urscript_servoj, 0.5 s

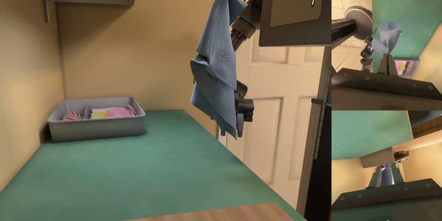R joints 31 17 -87 110 6 -32 34, 366 146 114, 37 87 -34, -92 39 0, 28. L joints 131 34 -99 126 -70 32 94, 415 163 441, 6 -17 -98, 100 -7 7, 3. Torso joints 787. Base. Camera 617 674 301, -16 -96 -24, -99 16 0
servoj([0.5420, 0.3043, -1.5227, 1.9264, 0.1081, -0.5532, 0.5850]) # right
rq_move(190) # right
servoj([2.2940, 0.5920, -1.7261, 2.1981, -1.2220, 0.5606, 1.6476]) # left
rq_move(248) # left
set_torso([0.787])
set_base([0.000, 0.000, 0.0000])

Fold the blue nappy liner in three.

servoj([0.5410, 0.2517, -1.5183, 1.8547, 0.1030, -0.5338, 0.5849]) # right
rq_move(194) # right
rq_move(242) # left
set_base([0.000, 0.000, 0.0003])
